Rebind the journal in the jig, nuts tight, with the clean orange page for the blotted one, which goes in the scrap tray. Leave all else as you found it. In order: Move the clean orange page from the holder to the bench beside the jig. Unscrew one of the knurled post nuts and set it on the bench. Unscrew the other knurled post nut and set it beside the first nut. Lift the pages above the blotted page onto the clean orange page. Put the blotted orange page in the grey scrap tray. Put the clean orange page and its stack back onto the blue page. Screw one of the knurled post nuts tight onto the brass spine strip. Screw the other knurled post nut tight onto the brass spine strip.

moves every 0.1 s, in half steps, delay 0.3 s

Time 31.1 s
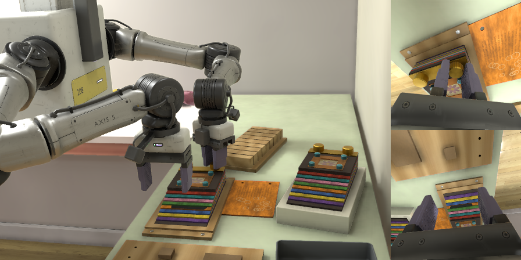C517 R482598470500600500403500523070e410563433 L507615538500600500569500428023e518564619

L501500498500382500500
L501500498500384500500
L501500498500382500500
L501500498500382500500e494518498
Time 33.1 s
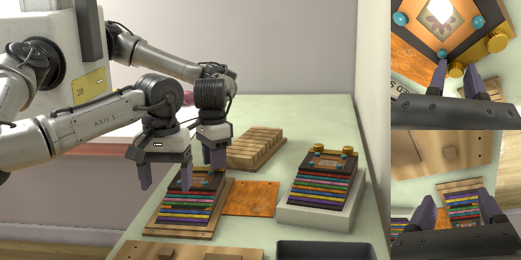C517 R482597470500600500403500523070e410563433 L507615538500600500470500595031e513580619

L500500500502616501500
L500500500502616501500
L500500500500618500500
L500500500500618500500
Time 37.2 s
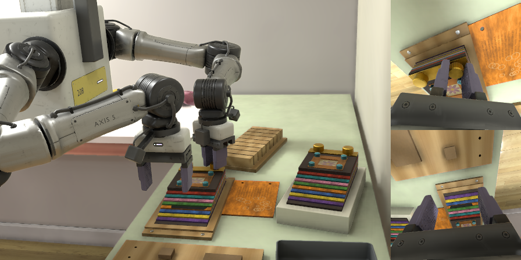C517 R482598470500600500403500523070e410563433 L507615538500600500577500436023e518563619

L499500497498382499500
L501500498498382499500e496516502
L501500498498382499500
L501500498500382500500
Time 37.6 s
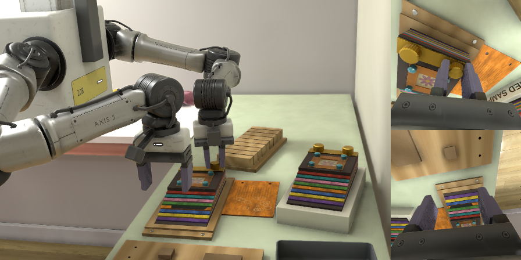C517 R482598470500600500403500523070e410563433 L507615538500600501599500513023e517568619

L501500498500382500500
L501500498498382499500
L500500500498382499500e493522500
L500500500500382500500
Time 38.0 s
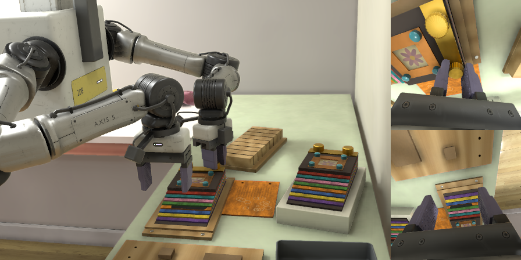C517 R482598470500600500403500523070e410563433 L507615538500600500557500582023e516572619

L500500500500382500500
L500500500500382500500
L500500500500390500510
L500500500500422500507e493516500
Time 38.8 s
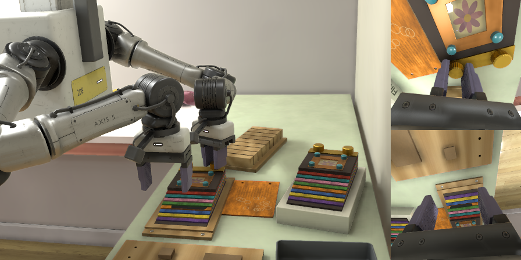C517 R482598470500600500403500523070e410563433 L507615538500600500424500565023e512583618

L500500500500616500500
L500500500500618500500e512468503
L500500500500618500500
L502498501500618500500
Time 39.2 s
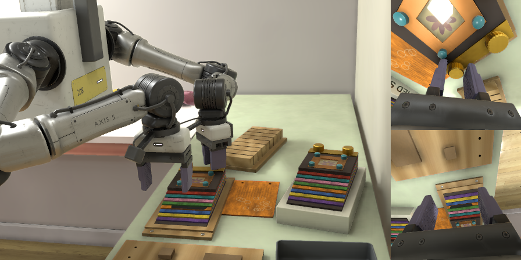C517 R482598470500600500403500523070e410563433 L507615538500600500460500592030e513579619

L500500500502618501500
L500500500502618501500
L500500500500618500500e507476500
L500500500500618500500
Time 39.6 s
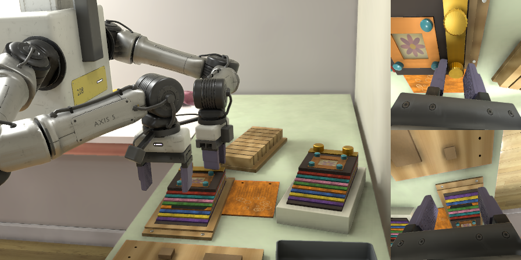C517 R482598470500600500403500523070e410563433 L507615538501600500550500586030e516573619

L500500500500616500500
L500500500500616500500
L500500500502618501500e506476499
L500500500502618501500
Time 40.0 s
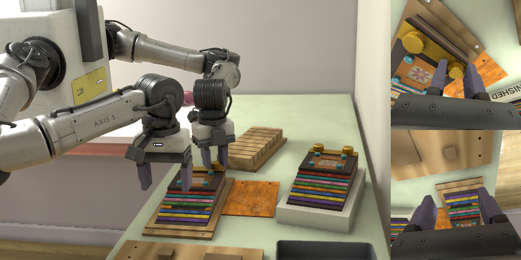C517 R482598470500600500403500523070e410563433 L507615538501600500598499521030e517569619

L500498500500618500500
L500500500500618500500
L500500500500618500500
L500500500500618500500e502482497
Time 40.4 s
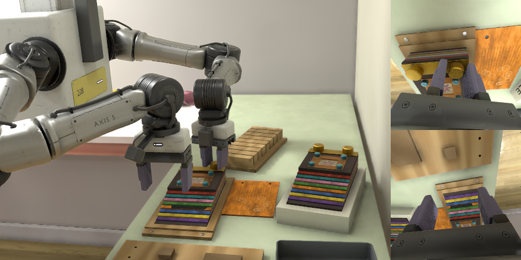C517 R482598470500600500403500523070e410563433 L507615538500600500581500442030e518565619

L500500500500618500500
L500500500500618500500
L500500500500616500500
L500500500500618500500
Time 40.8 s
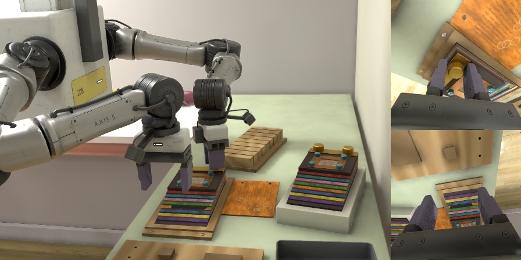C517 R482597470500600500403500523070e410563433 L507615538500600500511500401030e518562619

L500500500500618500500e502482497
L500500500502618501500
L500500500500610500469
L500500500500576500500
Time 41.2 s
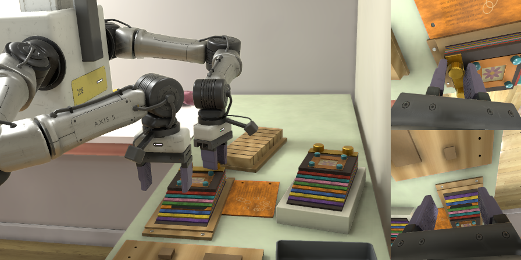C517 R482598470500600500403500523070e410563433 L507615538500600500434500425030e519559619

L500500500500540500500
hold
hold
hold
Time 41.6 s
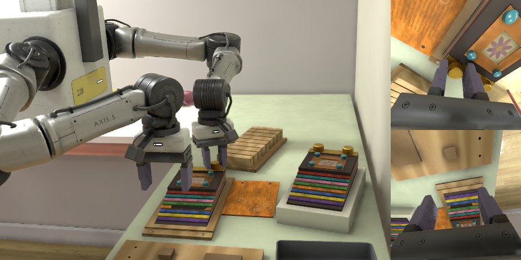C517 R482598470500600500403500523070e410563433 L507615538500600500402500480024e519557618

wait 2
L500500500500456500500
L500500500500410500500
L500500500500386500500e499508502
L500500500500384500500
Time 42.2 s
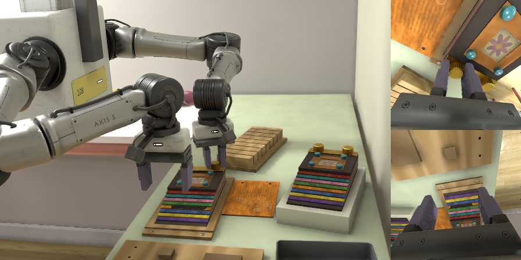C517 R482598470500600500403500523070e410563433 L507615538500600500402500482024e519557618

L500500500500382500500
L500500500500382500500
L500500500500382500500e499510502
L500500500498382499500
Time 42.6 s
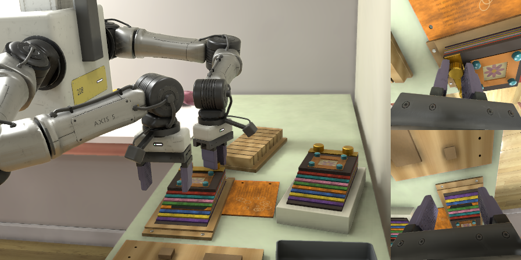C517 R482598470500600500403500523070e410563433 L507615538500600500444500417024e519558618

L500500500498382499500
L500500500500382500500
L500500500500382500500e499510502
L500500500500382500500
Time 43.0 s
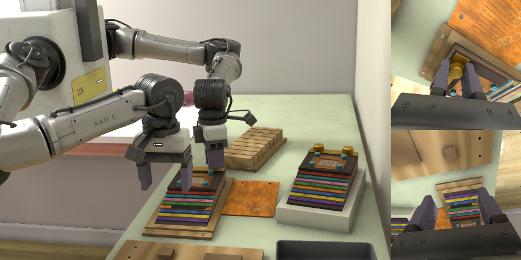C517 R482598470500600500403500523070e410563433 L507615538500600500524500403024e518561619

L500500500500382500500
L500500500500382500500
L500500500500384500500
L500500500500384500500
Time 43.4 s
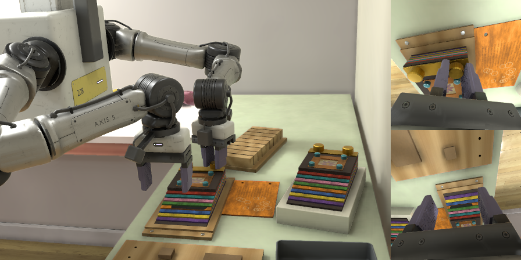C517 R482598470500600500403500523070e410563433 L507615538500600500588500453024e518564619

L500500500500382500500e496516499
L500500500500382500500
L500500500501382498500
L500500500501382498500
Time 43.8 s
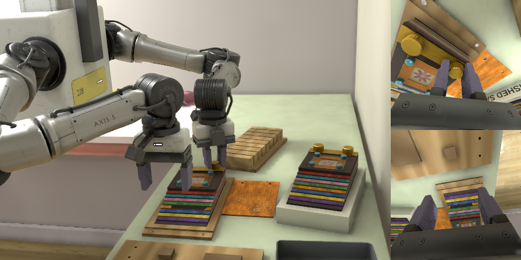C517 R482598470500600500403500523070e410563433 L507615538500600500594500533024e517569619

L500500500500382500500
L500500500500382500500e493522500
L500500500500382500500
L500500500500382500500
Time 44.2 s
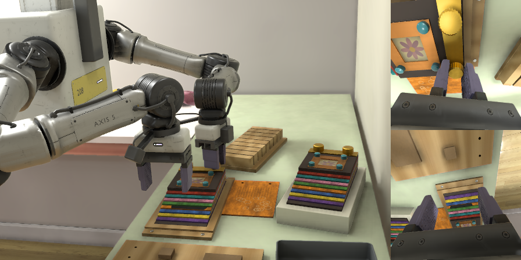C517 R482598470500600500403500523070e410563433 L507615538500600500538500592024e516573619

L500500500500382500500
L500500500500390500510
L500500500500424500507e494514498
hold
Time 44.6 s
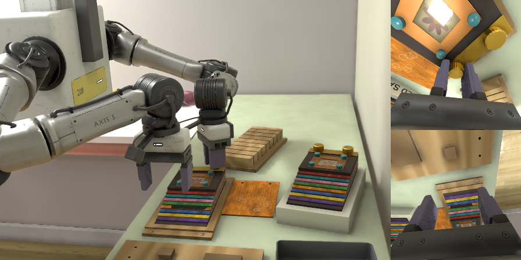C517 R482598470500600500403500523070e410563433 L507615538500600500457500590024e514578619

L500500500501530498500
L500500500500582500500
L500500500500612500500
L500500500500618500500
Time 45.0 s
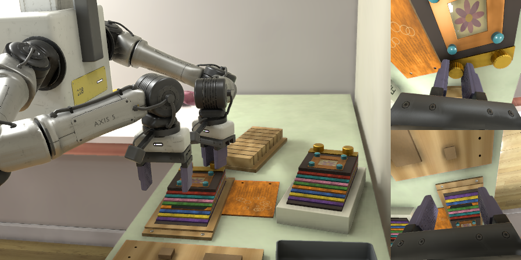C517 R482598470500600500403500523070e410563433 L507615538500600500424500565025e512582619

L500500500500618500500e512468500
L500500500500616500500
L500500500500616500500
L500500500500618500500
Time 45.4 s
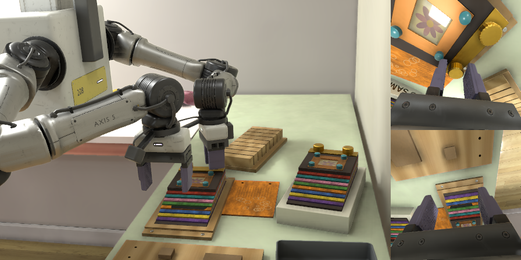C517 R482598470500600500403500523070e410563433 L507615538500600500490500600031e514577619

L500500500502618501500
L500498500500618500500e508470498
L500500500500618500500
L500500500500618500500
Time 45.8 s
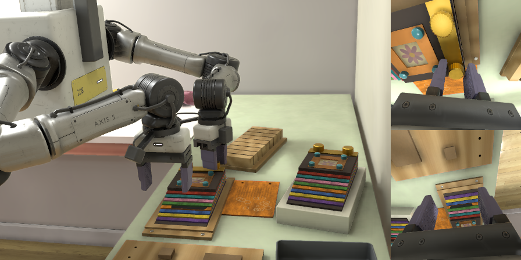C517 R482598470500600500403500523070e410563433 L507615538500600500559500581031e516572619

L500500500502618501500
L501500498500618500500
L500500500500618500500
L500500500500618500500
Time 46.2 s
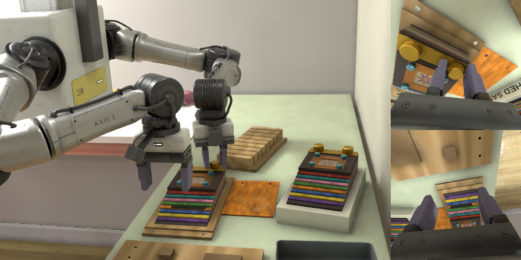C517 R482598470500600500403500523070e410563433 L507615538500600500600500500031e517567619

L500500500500616500500e504478498
L500500500500616500500
L500498500500618500500
L500500500500618500500
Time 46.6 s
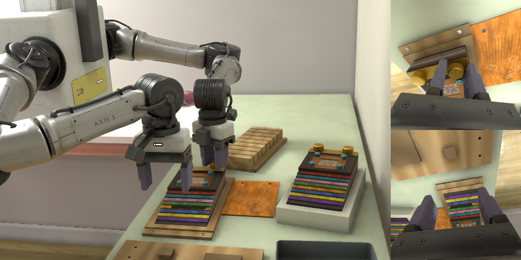C517 R482598470500600500403500523070e410563433 L507615538500600500567500426031e518564619

L500500500500618500500
L500500500500618500500e502482497
L500500500500618500500
L500500500500618500500
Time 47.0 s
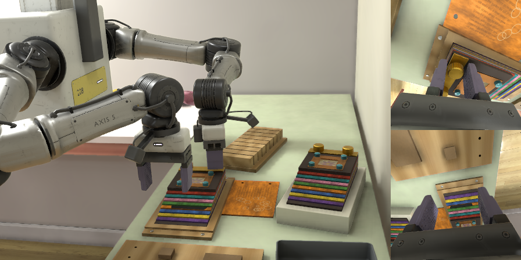C517 R482598470500600500403500523070e410563433 L507615538500600500501500400031e519561619

L500500500500618500500
L500500500500610500469
L500500500500576500500
L500500500500540500500
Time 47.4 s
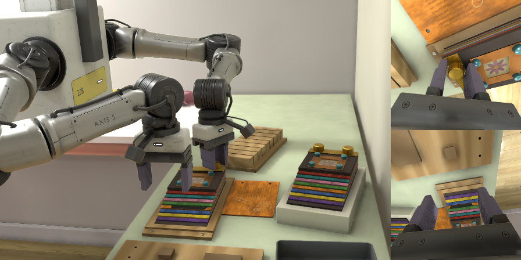C517 R482598470500600500403500523070e410563433 L507615538500600500420500440031e519558618

hold
hold
hold
hold
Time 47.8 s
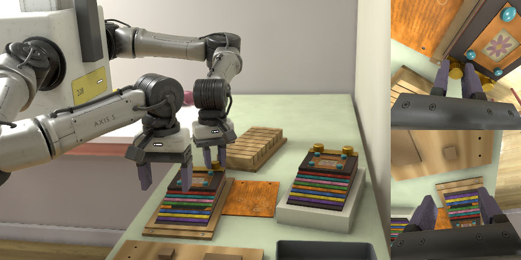C517 R482598470500600500403500523070e410563433 L507615538500600500401500484024e519557618

hold
L500500500500456500500e500498500
L500500500500410500500
L500500500500386500500
L500500500500384500500
L500500500500382500500e499510502
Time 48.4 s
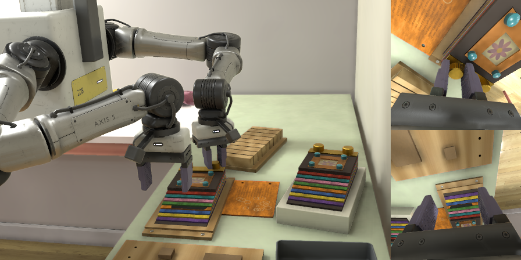C517 R482597470500600500403500523070e410563433 L507615538500600500407500464023e519557618

L500500500500382500500
L500500500500382500500
L500500500500382500500e499510502
L500500500500382500500
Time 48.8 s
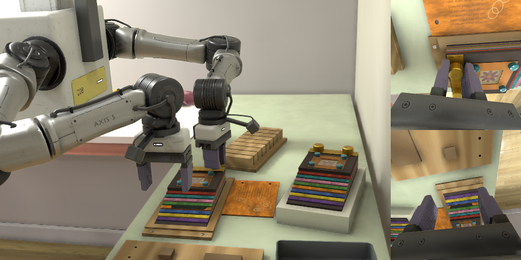C517 R482598470500600500403500523070e410563433 L507615538500600500463500407023e519559619

L500500500500382500500
L500500500500382500500
L500500500500382500500
L498500499500382500500e497514501
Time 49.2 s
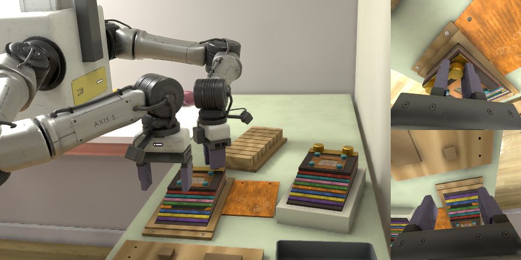C517 R482598470500600500403500523070e410563433 L507615538500600500544500410023e518561619

L500500500500382500500
L500500500500384500500
L500500500500382500500
L500500500500382500500
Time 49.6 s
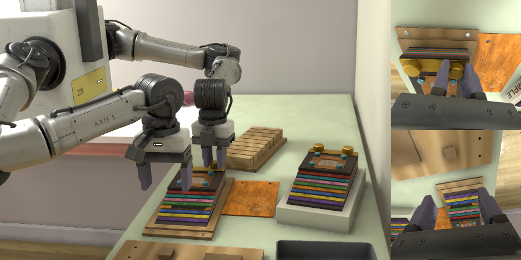C517 R482598470500600500403500523070e410563433 L507615538500600500596500472023e518565619

L500500500500382500500e496516499
L500500500500382500500
L500500500501382498500
L498500499500382500500
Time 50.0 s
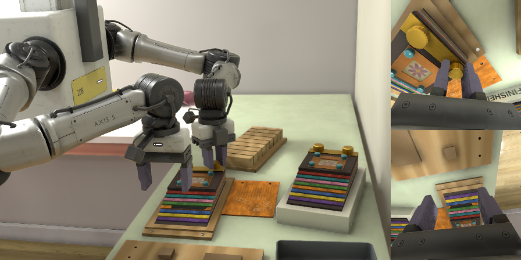C517 R482598470500600500403500523070e410563433 L507615538500600500585500552023e517569620

L501500498500382500500
L500500500500382500500e493522500
L500500500500384500500
L500500500498384499500
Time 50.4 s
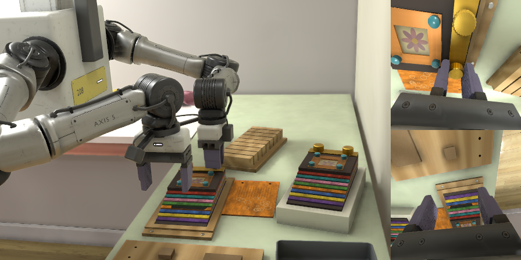C517 R482598470500600500403500523070e410563433 L507615538500600500518500598023e516574619

L500500500500390500500
L500500500500422500500
L500500500500460500500
L500498500501486498500
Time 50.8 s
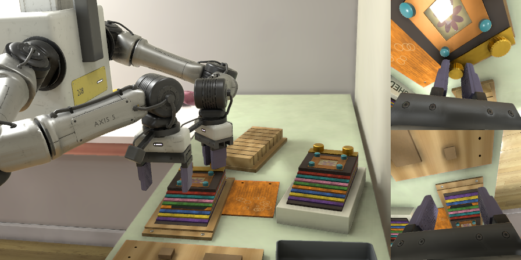C517 R482598470500600500403500523070e410563433 L507615538500600500440500580023e514579619

L500494500
L500490500500500500500
L500486500
L500488500
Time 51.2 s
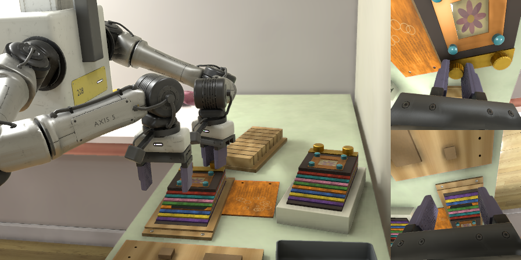C517 R482598470500600500403500523070e410563433 L507615538500600500420500561023e512582619

L500492500e504488501
L500496500
hold
L500500500
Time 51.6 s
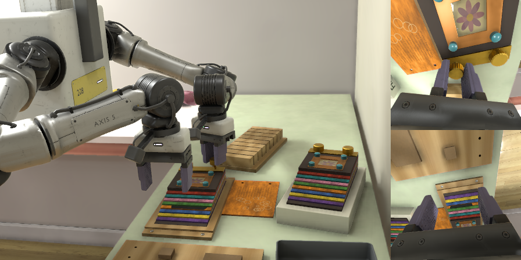C517 R482598470500600500403500523070e410563433 L507612538500600500421500561023e513581618

hold
L500498500
L500488500500504500500
L501478503500510500500
L502482508500528500500
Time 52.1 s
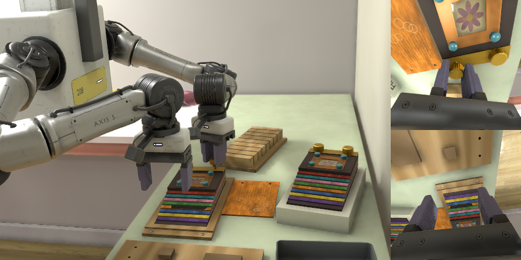C517 R482598470500600500403500523070e410563433 L507612538500600500421500561023e513580619

L503494514500550500500
L503502521500576500500
L503502525500594500500
L502502530502604501500
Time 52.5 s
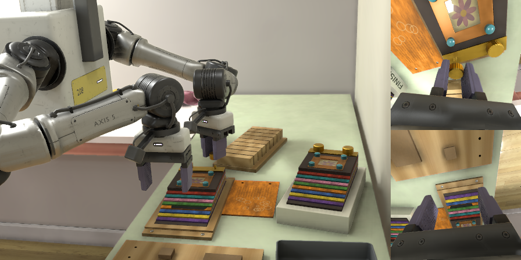C517 R482598470500600500403500523070e410563433 L507609539500600500430500571023e514578619

L504502531502610501500e514474530
L504502531500612500500e513474532
L505500529500612500500e511476534
L502502530500612500500e509480530
